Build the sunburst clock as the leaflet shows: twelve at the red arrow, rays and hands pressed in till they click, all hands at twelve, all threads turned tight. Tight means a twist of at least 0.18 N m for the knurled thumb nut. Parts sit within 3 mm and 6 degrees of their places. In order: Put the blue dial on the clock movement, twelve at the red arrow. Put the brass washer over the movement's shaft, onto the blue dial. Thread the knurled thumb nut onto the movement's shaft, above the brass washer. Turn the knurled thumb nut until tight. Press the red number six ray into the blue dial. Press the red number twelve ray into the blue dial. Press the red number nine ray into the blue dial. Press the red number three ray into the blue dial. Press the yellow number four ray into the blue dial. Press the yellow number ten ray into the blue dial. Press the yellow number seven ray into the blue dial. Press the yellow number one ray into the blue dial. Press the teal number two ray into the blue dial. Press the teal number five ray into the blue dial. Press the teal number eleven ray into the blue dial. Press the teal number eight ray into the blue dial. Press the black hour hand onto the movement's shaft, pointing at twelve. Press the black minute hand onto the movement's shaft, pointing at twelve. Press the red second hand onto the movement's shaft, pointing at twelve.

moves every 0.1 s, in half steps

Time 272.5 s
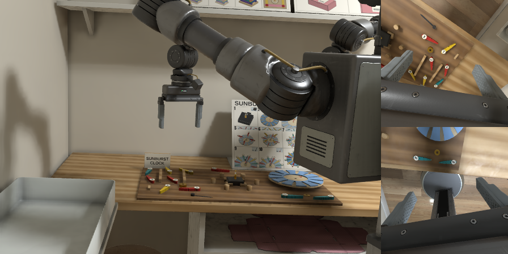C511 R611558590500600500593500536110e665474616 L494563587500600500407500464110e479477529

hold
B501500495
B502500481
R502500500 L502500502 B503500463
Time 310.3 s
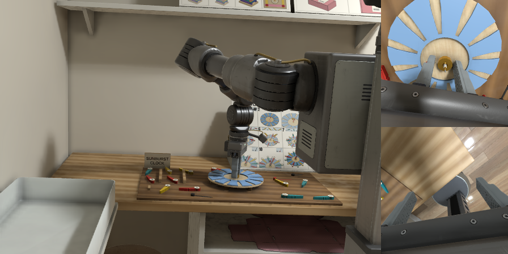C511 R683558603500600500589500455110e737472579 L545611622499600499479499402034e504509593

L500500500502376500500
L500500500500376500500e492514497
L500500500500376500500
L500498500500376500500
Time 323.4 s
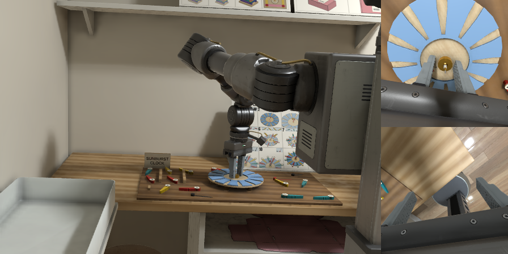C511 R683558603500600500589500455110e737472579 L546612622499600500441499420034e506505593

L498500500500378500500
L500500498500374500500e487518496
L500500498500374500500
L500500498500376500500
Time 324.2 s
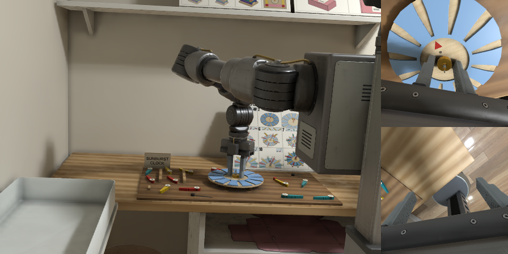C511 R682558603500600500589500455110e737473579 L545611622500600499591499458034e501513592

L500500498500376500500
L500500500500376500500e496512497
L500500500500376500500
L500500500500376500500
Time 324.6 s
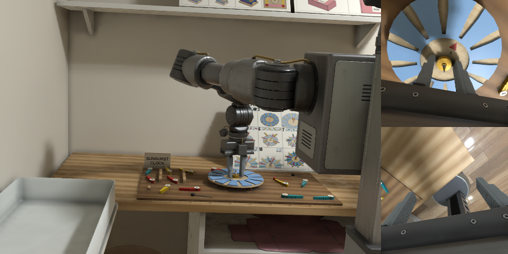C511 R682558603500600500589500455110e737472579 L545612622501600500590499543034e500517591

L500500500500374500500
Re500500500 L500500500500376500500e502500502
L500500500500376502500
Re500500500 L500500500500376500500e502502502
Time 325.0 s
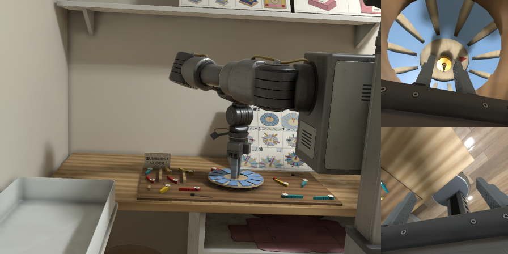C511 R682558603500600500589500455110e737472579 L545612622500600501524499597034e499518591

L500500500500374500500e502498500
L500500500500376500500e502490502
L500500500500376500500
L500500500500376500500e502504500
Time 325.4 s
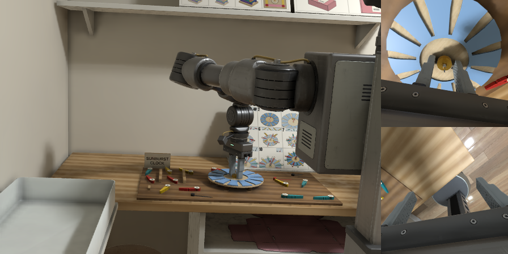C511 R682559603500600500589500455110e737472579 L545612622500600501440499580034e499518591

L500500500500376500500e502496502
L500498500500376500500
L500500498500374500500
Re500500498 L500500500500384500483e498512498
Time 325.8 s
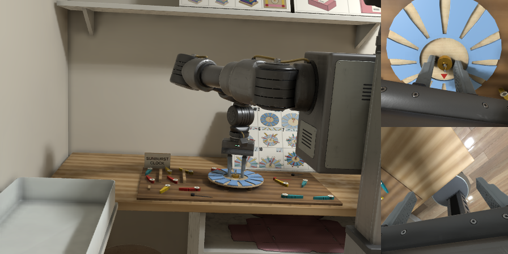C511 R683559603500600500589500455110e737472579 L545612622499600501400499505034e499520591

L500500500500422500500
L500498500500466498500
hold
hold
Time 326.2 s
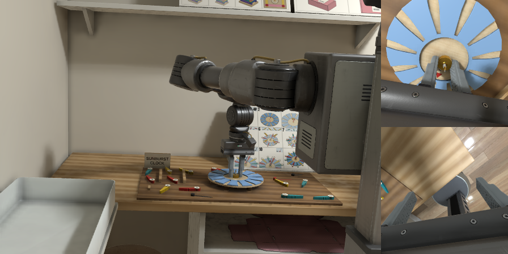C511 R682558603500600500589500455110e737472579 L545612622499600501402500480023e499520591

L502500500500500500492
hold
hold
hold
hold
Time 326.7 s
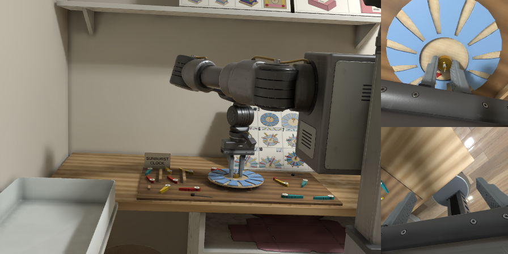C511 R682558603500600500589500455110e737472579 L545612622499600500402499480023e499520591

L500500500500550500500
L500500500500598500500
L500500500500620500500e500484500
L500500498500624500500
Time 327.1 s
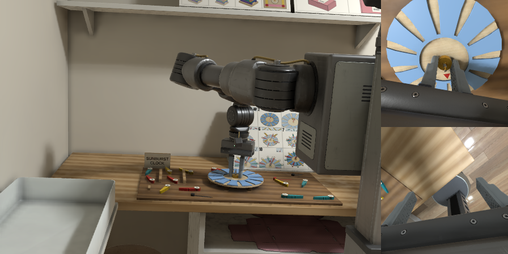C511 R683559602500600500589500455110e737473579 L545612622499600501410499544023e500519591

L500500498500626500500e502478500
L500500500500624500500
L500500500500624500500
L500500500500624500500e508482503
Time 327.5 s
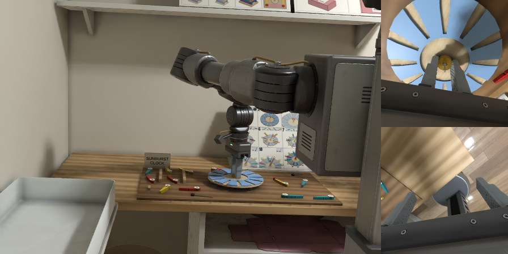C511 R682558602500600500589500455110e737473578 L545612622500600501477499597023e500515591

L500500500500624500500
L500500500500624500500
L500500500500624500500e510478504
L500500502500624500500
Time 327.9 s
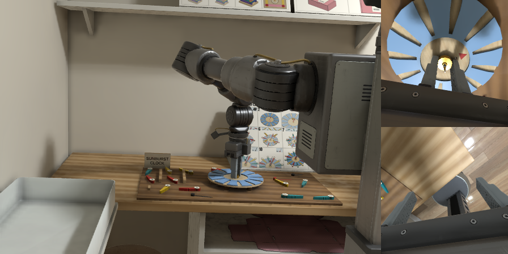C511 R682558603500600500589500455110e737472579 L545612622501600500561499579023e502511592

L500500502500624500500
L500500502500624500500
L500500502500624500500
L500500502502626500500e500498500
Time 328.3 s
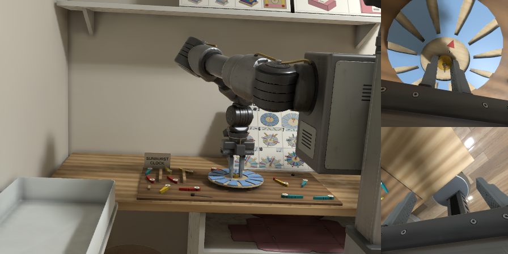C511 R682558602500600500589500455110e737472579 L545612622501600499599499515023e504508593

L500500502502626498500
L502500502500626498500e498502500
L502500502500624500500
L502500502500628500500
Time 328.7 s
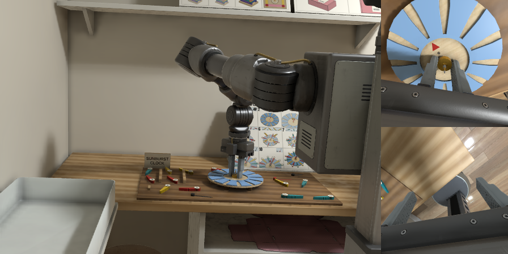C511 R682558603500600500589500455110e737472579 L545612622500600499567499426025e504508593

L502498500500626500490e498502500
L500498500500620498490
L498500500500578498500
hold
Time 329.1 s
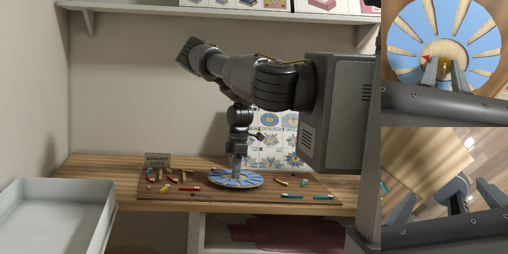C511 R682558602500600500589500455110e737472579 L545612622500600499508499400024e504508593

L500500502500508500500
hold
hold
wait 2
L500500500500548500500e498506500
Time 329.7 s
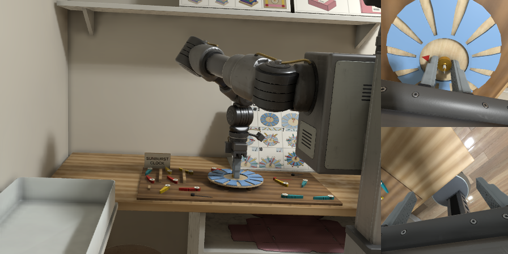C511 R682558602500600500589500455110e737472579 L545612622500600499506499400024e504507593

L500500500500588500500
L500500502500570500500
L500500502500530500500
hold
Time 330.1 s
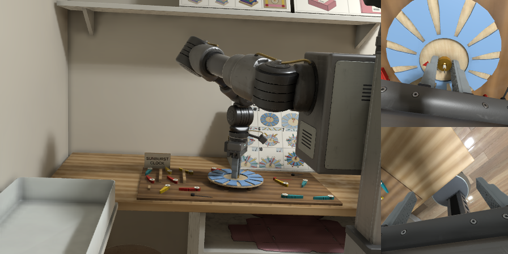C511 R682558602500600500589500455110e737472579 L545612622499600499465499406024e505507593

hold
L500500502502500500511
hold
hold
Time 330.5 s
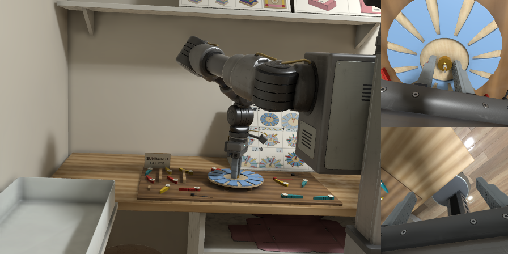C511 R682558603500600500589500455110e737472579 L545612622499600500464500407035e505507593

hold
hold
hold
L498482498
L492464499500494500488
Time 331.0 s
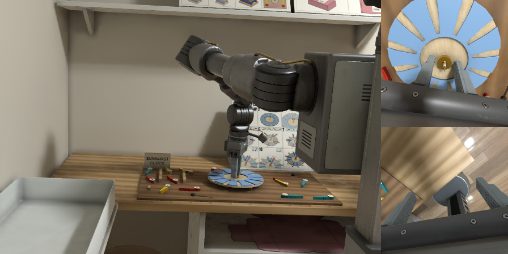C511 R682559603500600500589500455110e737472579 L545609622499600500465500406035e504507593

L468452499500470500500
L438456497498442500500
L407470496500416500500
L389488497500402500500
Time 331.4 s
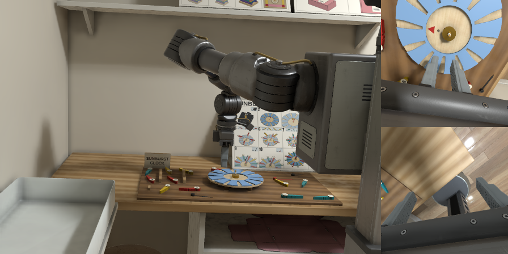C511 R683558603500600500589500455110e737472579 L531602622499600500509500400023e495503586

L379500495500392500500
L379502495500392500500
L379500495500392502500
L381498496500394502500
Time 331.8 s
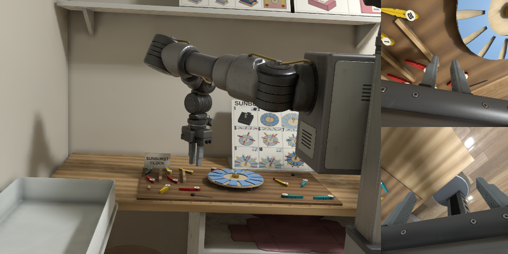C511 R682558603500600500589500455110e737472579 L506602621500600499576499435023e481507574

L381500496500394502500e461512455
L381502496502392502500e467510458
L381500496502392502500
L387504497502398500500
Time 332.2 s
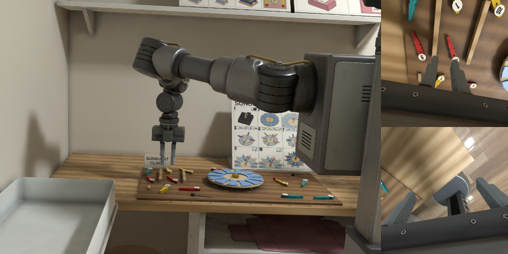C511 R682558603500600500589500455110e737473579 L481602620500600500600500506023e474510565

L407522498500416500500
L435542499500442502500
L465550500500470502500
L488546500
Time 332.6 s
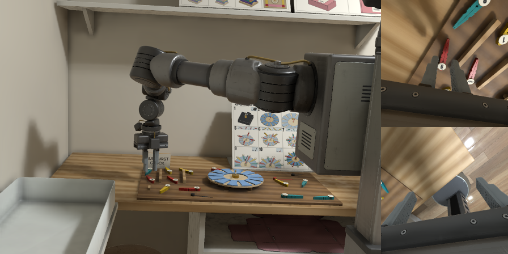C511 R682558603500600500589500455110e737473579 L470610620501600499591500542023e472516564

L500526500
hold
hold
hold
hold
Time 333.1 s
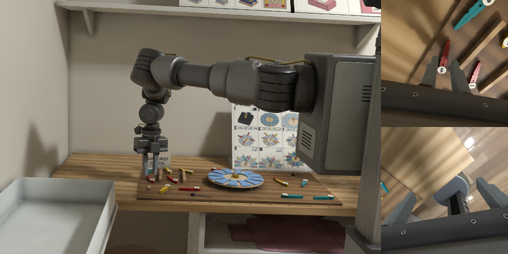C511 R682558603500600500589500455110e737473579 L470612620500600500591500541023e473517564

L500516498500498500500
L503528496
L503524496
hold
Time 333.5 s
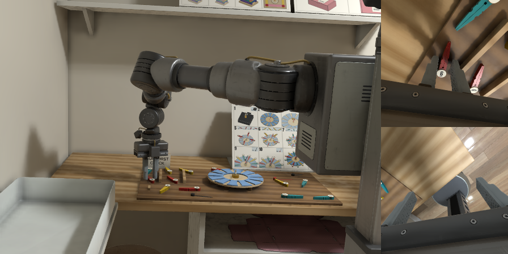C511 R682558603500600500589500455110e737473579 L470616619500600500591500542023e473520565

hold
L500500500502500500484
L500500500
L500500498500500500500
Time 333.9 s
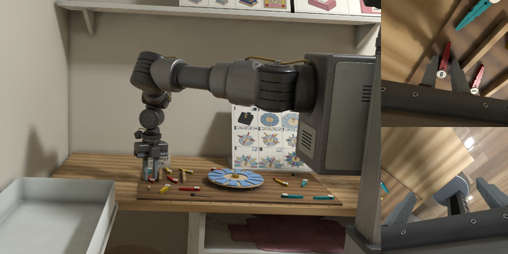C511 R682558603500600500589500455110e737473579 L470617619500600500591500542018e472520564

hold
hold
hold
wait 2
L500482500
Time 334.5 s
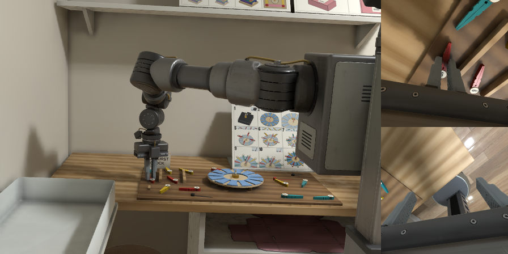C511 R682558603500600500589500455110e737473579 L470616619500600500591500542011e473520564

L508462499500502500500
L540448491500506500500
L576450481500510500500e493464485
L602466473500514500500e499472494
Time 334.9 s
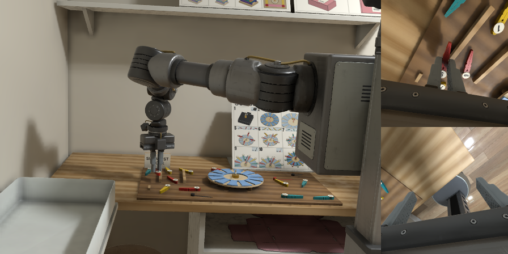C511 R682558603500600500589500455110e737472579 L478608617500600501592500538011e471514561

L617488471498516500500e503488505
L623500470498518500500
L625502469498518500500
L625500469498518498500
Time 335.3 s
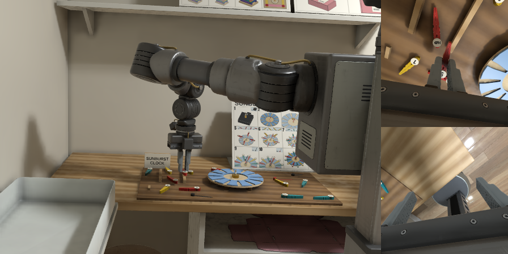C511 R682558603500600500589500455110e737472579 L502606611499600500596501527011e473513564

L625500469500518498500
L625500469500518500500e545494556
L625500469498518500500e552492564
L623500470498516500500e565496570
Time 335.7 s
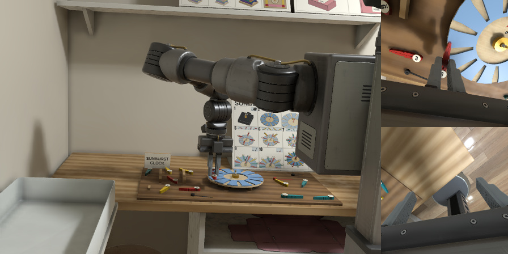C511 R682558603500600500589500455110e737472579 L528606605499600500599501515011e482512575

L615504471498516498500e566502564
L585510476500512498500
L553512485500508500500
L523508494
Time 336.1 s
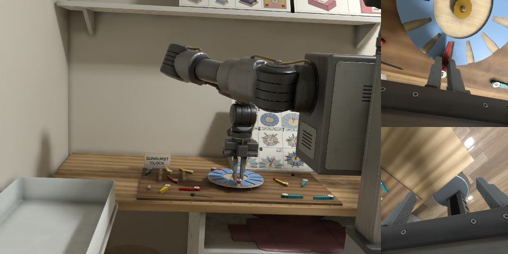C511 R683559603500600500589500455110e737473579 L546608600499600500600501506011e493513586

L508504499
L500502500500500498500
L500500500
hold
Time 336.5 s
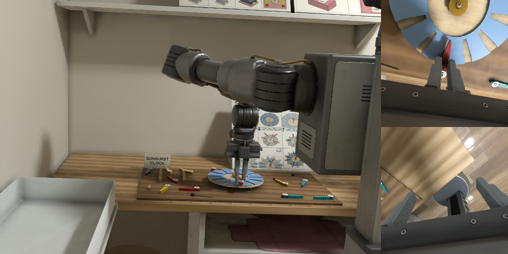C511 R682558603500600500589500455110e737473579 L547608600500600500600500506011e494514586

hold
hold
L498508500
L496516499
L498520500500498500500
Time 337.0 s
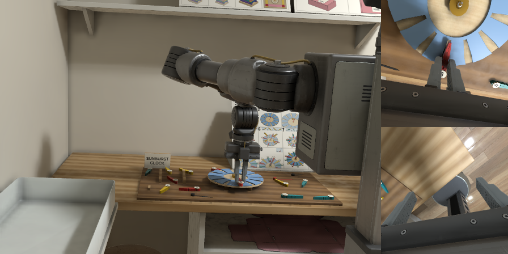C511 R683558603500600500589500455110e737473579 L546610600500600500600500506011e493515586

L500520500
L500520500
L500524500
hold
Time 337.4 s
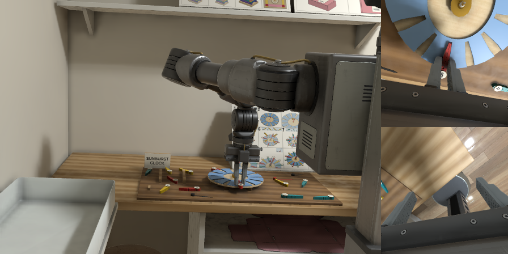C511 R683558602500600500589500455110e737472579 L546611600500600501600500506012e493516587

hold
L500506500
L500494500
L500492500
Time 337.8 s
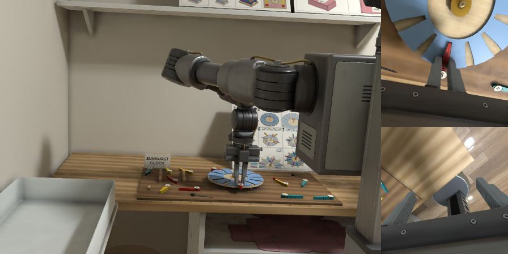C511 R682559603500600500589500455110e737473579 L546611600500600500600500506012e493516586

hold
hold
hold
L500498500
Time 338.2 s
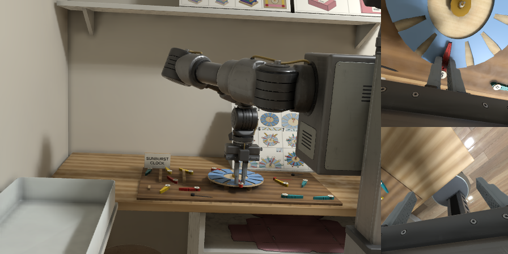C511 R683558603500600500589500455110e737472579 L546611600500600500600500506011e493516587

hold
hold
L500502500500500500511
L500506500
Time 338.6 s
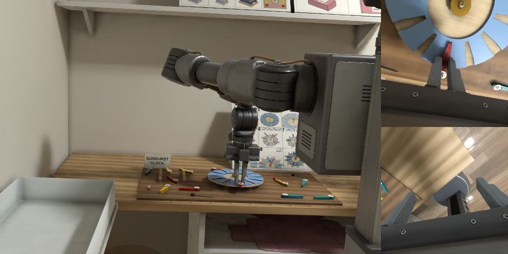C511 R682558603500600500589500455110e737472579 L546611600500600500600500506012e493516586

hold
hold
hold
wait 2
L500482502
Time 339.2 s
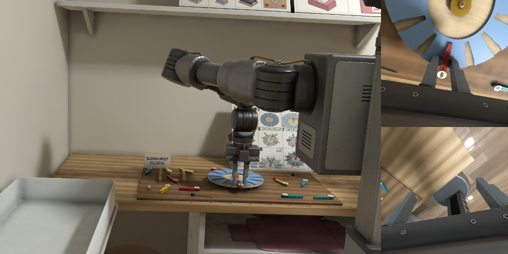C511 R682558603500600500589500455110e737473579 L546611600500600500600500506022e493516587

L498464512500496500500
L490454545500472500500
L482458580500444500500e511466504
L477474610500426500500e526464515
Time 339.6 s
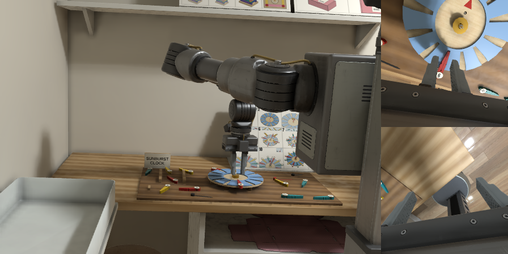C511 R682558602500600500589500455110e737472579 L545603609500600500597500526022e494511586

L475490622500420500500e535478522
L472498627500416502500e544498530
L472500625500416502500e553510535
L472500625502418500500
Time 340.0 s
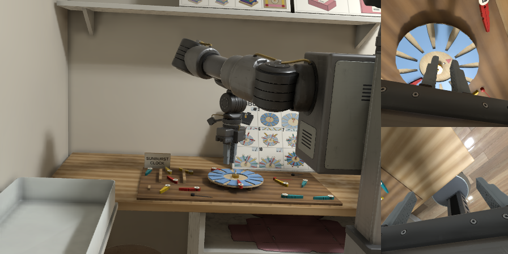C511 R682558603500600500589500455110e737472579 L539602634500600499567501574022e503509592

L473504623502420500500
L478522606502430500500
L483542584502444502500
L490552547502468502500
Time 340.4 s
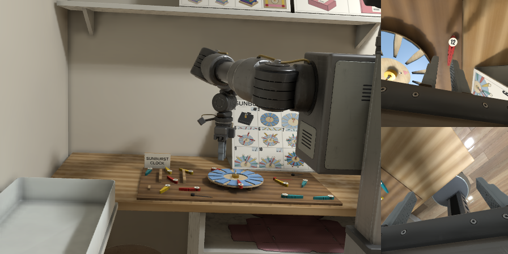C511 R682558603500600500589500455110e737472579 L535605654501600499527500596022e518516600

L495548519
L498532502
hold
hold
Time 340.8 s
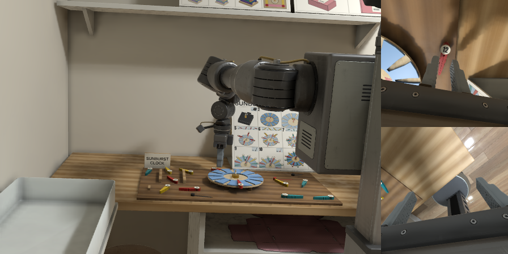C511 R682558603500600500589500455110e737472579 L534612658500600500518500598022e522522602

hold
hold
hold
hold
L501516496
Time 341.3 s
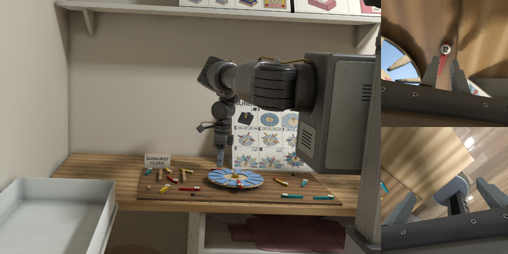C511 R682558603500600500589500455110e737472579 L534612658500600500518500598022e522522602

L501528494
L501524494
hold
hold
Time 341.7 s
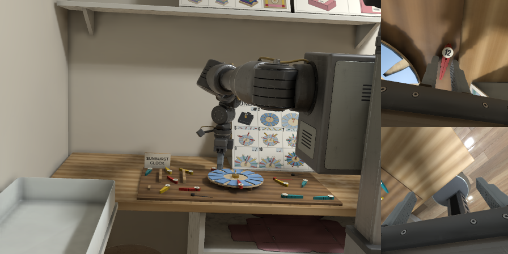C511 R682559603500600500589500455110e737472579 L534617658500600500518500598022e522524602

hold
L500500500500500500485
hold
hold
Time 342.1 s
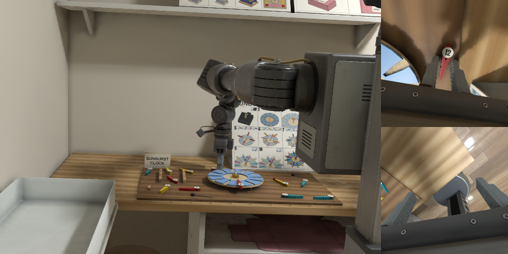C511 R682558603500600500589500455110e737472579 L534617658500600500518500598020e522524602

hold
hold
hold
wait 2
L500484500
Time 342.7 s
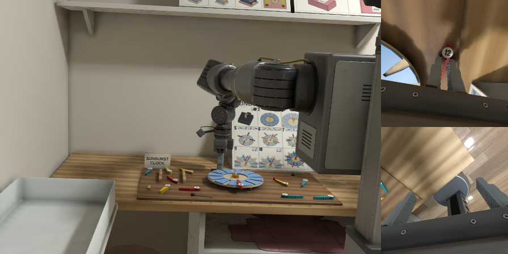C511 R682558603500600500589500455110e737472579 L534616657500600500518500598011e522524602

L503466496500504500500
L508454489500522500500
L516454478500546500500
L521464473498574500500
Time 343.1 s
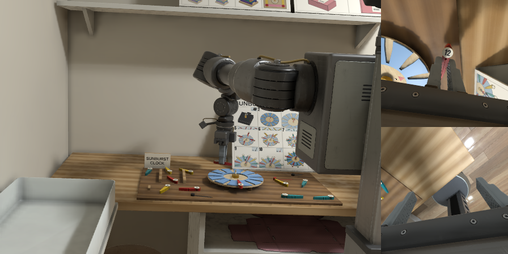C511 R682558603500600500589500455110e737472579 L536608655500600501539500592011e518518600

L521480471498592500500e485456491
L524494470498602500500
L524498468500602500500
L522500469500600500500
